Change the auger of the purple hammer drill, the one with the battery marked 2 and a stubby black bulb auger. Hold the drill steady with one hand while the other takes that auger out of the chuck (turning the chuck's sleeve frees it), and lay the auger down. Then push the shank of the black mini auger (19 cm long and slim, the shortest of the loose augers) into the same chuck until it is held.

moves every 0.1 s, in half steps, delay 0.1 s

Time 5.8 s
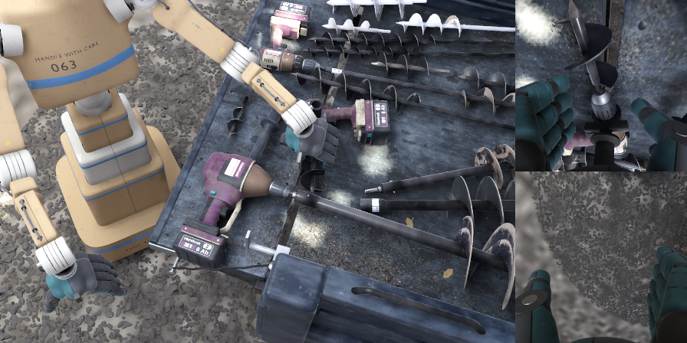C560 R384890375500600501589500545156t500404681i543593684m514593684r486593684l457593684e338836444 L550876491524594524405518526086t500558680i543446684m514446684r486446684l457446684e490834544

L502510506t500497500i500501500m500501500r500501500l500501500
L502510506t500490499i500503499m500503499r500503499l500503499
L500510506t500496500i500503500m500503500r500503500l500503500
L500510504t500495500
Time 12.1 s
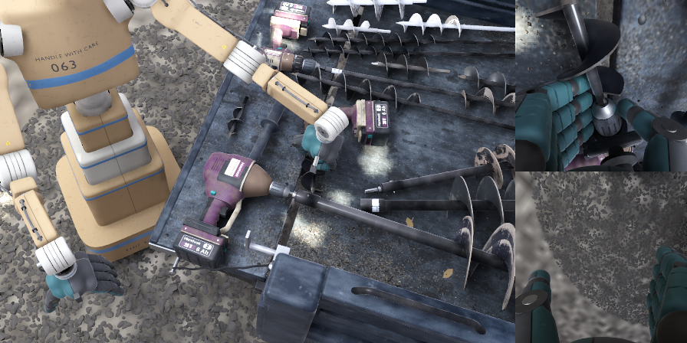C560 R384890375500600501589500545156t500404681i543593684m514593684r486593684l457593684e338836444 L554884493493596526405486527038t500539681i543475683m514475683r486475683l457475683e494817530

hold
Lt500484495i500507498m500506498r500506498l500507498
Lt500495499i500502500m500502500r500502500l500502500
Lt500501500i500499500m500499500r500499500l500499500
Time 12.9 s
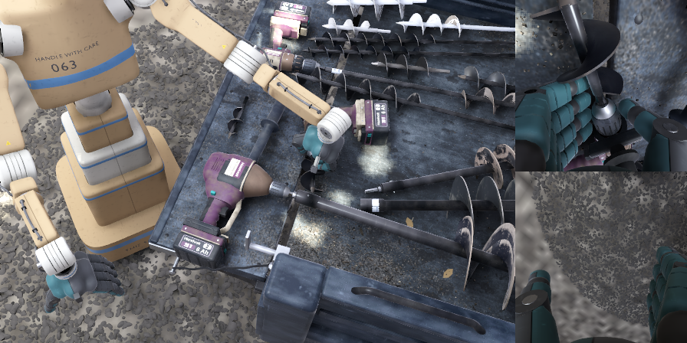C560 R384890375500600501589500545156t500404681i543593684m514593684r486593684l457593684e338836444 L554884493491596526405484528043t500541681i543472684m514472684r486472684l457472684e494816529

Lt500511500i500485500m500485500r500484500l500485500
Lt500509500i500485500m500485500r500482500l500485500
Lt500505500r500489500
Lt500500499
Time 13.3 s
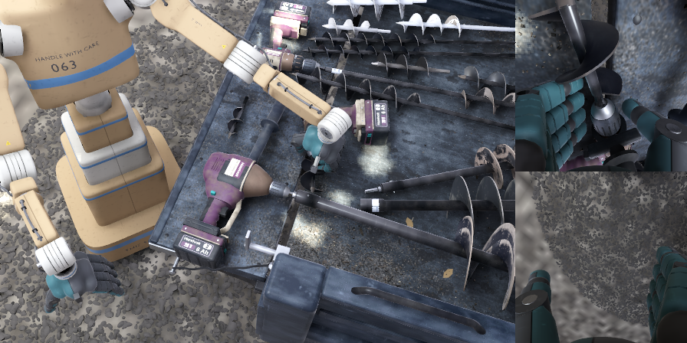C560 R384890375500600501589500545156t500404681i543593684m514593684r486593684l457593684e338836444 L553885493491596526405483528062t500548681i543460684m514460684r486460684l457460684e494816529

Lt500498500r500499500
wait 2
Lt500499500
hold
L492492504
L492482502498498496500
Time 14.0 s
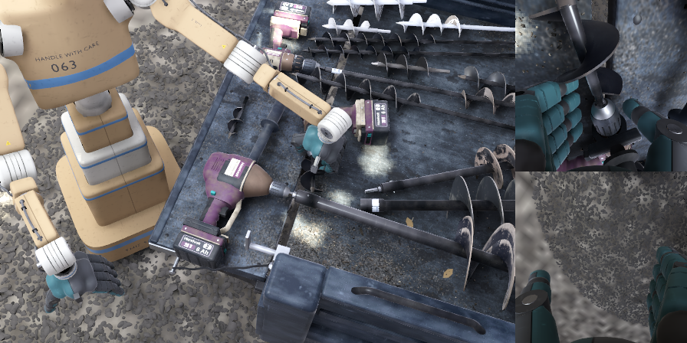C560 R384890375500600501589500545156t500404681i543593684m514593684r486593684l457593684e338836444 L553884493491596526405483528066t500548681i543456684m514456684r486456684l457456684e494816529

L492470498498498494500
L494466498498500492500
L494464496500500492500
L494466498500500492500
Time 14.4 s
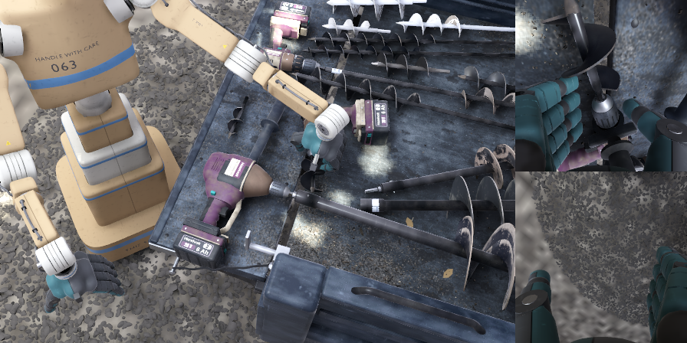C560 R384890375500600501589500545156t500404681i543593684m514593684r486593684l457593684e338836444 L553879492496597525404489527066t500548681i543456684m514456684r486456684l457456684e494819532

L494466494496498492500
L493466488491488489500
L491466482483480485500
L489468479479476483500
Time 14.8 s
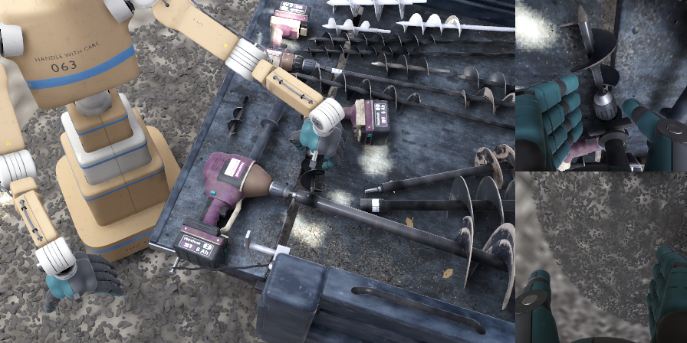C560 R384890375500600501589500545156t500404681i543593684m514593684r486593684l457593684e338836444 L553872488504598519402500520066t500548681i543456684m514456684r486456684l457456684e495822538

L489470481477474485500
L489472479477474485500
L491476480479476483500
L493480484479476483500
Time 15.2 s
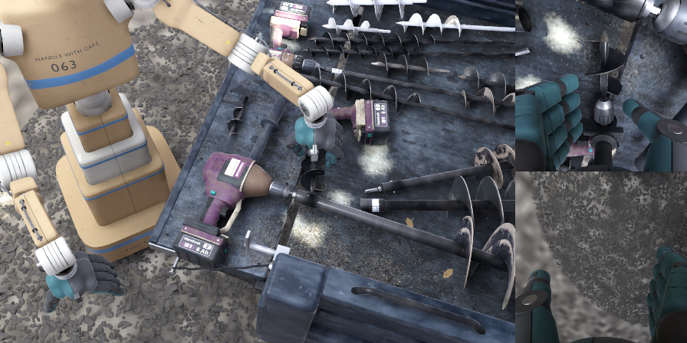C560 R384890375500600501589500545156t500404681i543593684m514593684r486593684l457593684e338836444 L551867483515599504401515500066t500548681i543456684m514456684r486456684l457456684e496826546

L493482484477476485500
L493484486477476485500
L493486488477474483500
L495488490479474483500
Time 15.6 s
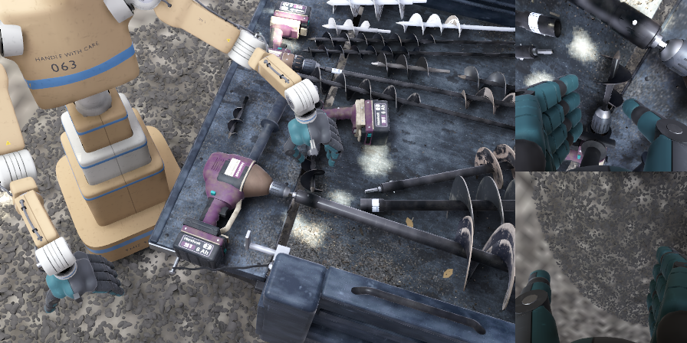C560 R384890375500600501589500545156t500404681i543593684m514593684r486593684l457593684e338836444 L551864479528596491406526478066t500548681i543456684m514456684r486456684l457456684e495830554

L495488490479476483500
L495490490479476483500
L494494492477476483500
L496496494477476483500
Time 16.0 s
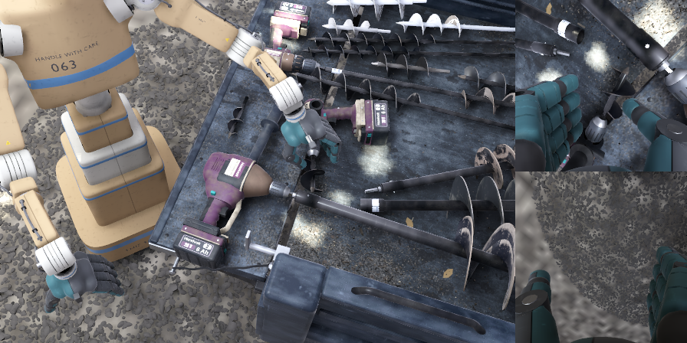C560 R384890375500600501589500545156t500404681i543593684m514593684r486593684l457593684e338836444 L550862477543589483416532456066t500548681i543456684m514456684r486456684l457456684e493835560

L496496496479476483500
L498496496479476483500
L498498496479476483500
L498500500479476483500
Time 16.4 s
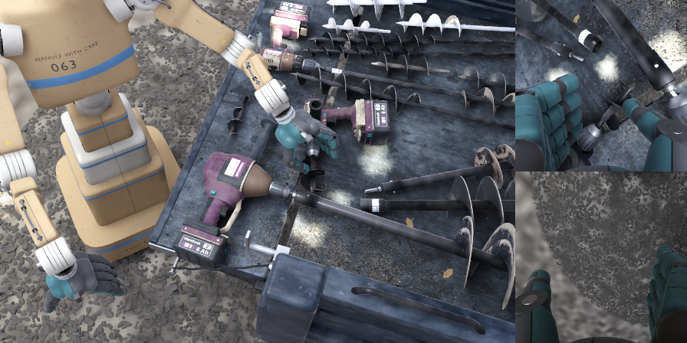C560 R384890375500600501589500545156t500404681i543593684m514593684r486593684l457593684e338836444 L551862475558579478430533436066t500548681i543456684m514456684r486456684l457456684e488842563

L500498502479476481500
L502498504479476481500
L502502504479476483500
L502502506477476483500
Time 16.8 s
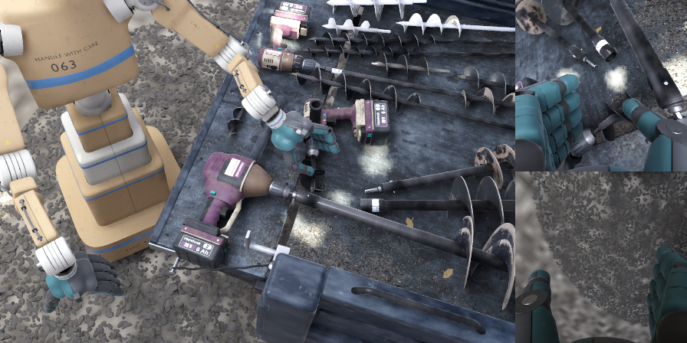C560 R384890375500600501589500545156t500404681i543593684m514593684r486593684l457593684e338836444 L551863476570568478446531422066t500548681i543456684m514456684r486456684l457456684e483848564

L502502508479476481500
L503500510479474481500
L503500512479474481500
L505500514479476481500
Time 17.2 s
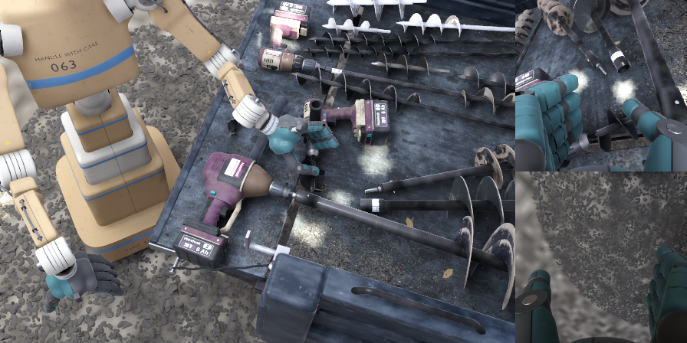C560 R384890375500600501589500545156t500404681i543593684m514593684r486593684l457593684e338836444 L553864477582555483466522409066t500548681i543456684m514456684r486456684l457456684e475856563

L505500514481478483500
L503498510487486489500
hold
hold
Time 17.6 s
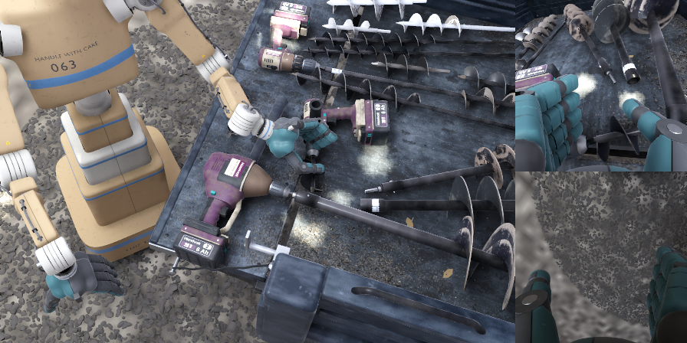C560 R384890375500600501589500545156t500404681i543593684m514593684r486593684l457593684e339836444 L554864480589544488480513403066t500548681i543456684m514456684r486456684l457456684e468860562

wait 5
L500496502t500494501i500501501m500501501r500501501l500501501
Lt500475505i500507504m500507504r500507504l500507504
Lt500448502i500518510m500518510r500518510l500518510
Lt500425491i500524510m500524510r500524510l500524510
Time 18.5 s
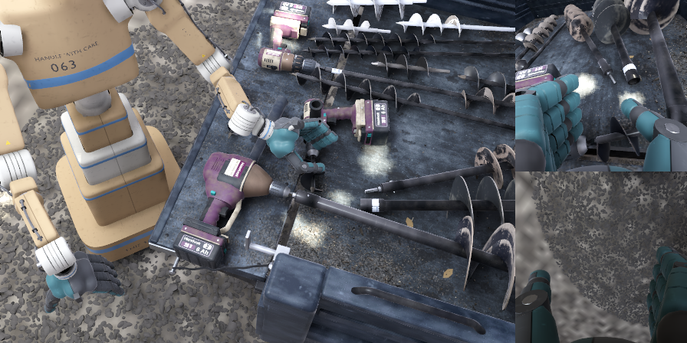C560 R384890375500600501589500545156t500404681i543593684m514593684r486593684l457593684e339836444 L555864480589544488480514403052t500537684i543459687m514459687r486459687l457459687e468860562

Lt500421476i500521507m500521507r500521507l500521507
Li500513502m500513502r500513502l500513502
Lt500465481
Lt500467478i500510499m500506500r500506500l500510499
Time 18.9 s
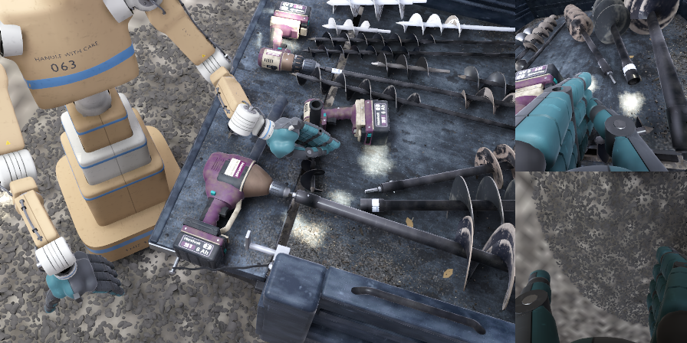C560 R384890375500600501589500545156t500404681i543593684m514593684r486593684l457593684e339836444 L555864480589544488480514403000t500484683i543472697m514472697r486472697l457472697e468860562

Lt500471480m500506500r500506500
L498496506500496498500t500473481m500506500r500506500
L499500516500488494500i500516498m500505500r500505500l500515498
L501502524500482492500t500472479l500515498
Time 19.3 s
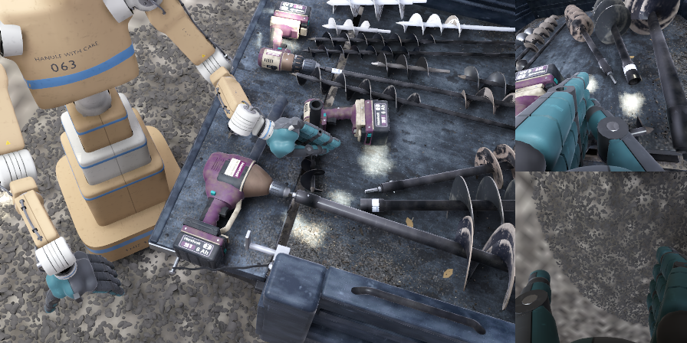C560 R384890375500600501589500545156t500404681i543593684m514593684r486593684l457593684e339836444 L555864481589543490482514403000t500483682i543470698m514470698r486470698l457470698e467861561

L501504526500482492500t500472478i500515498l500515498
L503502528500482492500t500472478
L503504528501482490500t500471476m500509499r500509499
L501504520500486492500t500472477i500514498m500513498r500513498l500514498
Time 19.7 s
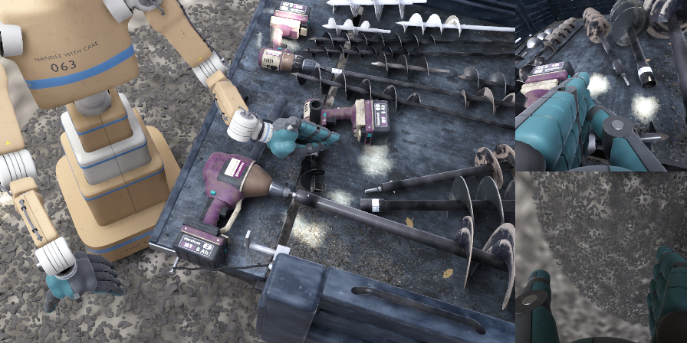C560 R384890375500600501589500545156t500404681i543593684m514593684r486593684l457593684e339836444 L556865486592539501494515401000t500484682i543471698m514471698r486471698l457471698e465862560

L499504510500492496500t500474479m500511499r500511499
L498506502t500473478i500513498l500513498
L496506502t500473478m500508499r500508499
L496506502t500471476m500511499r500511499
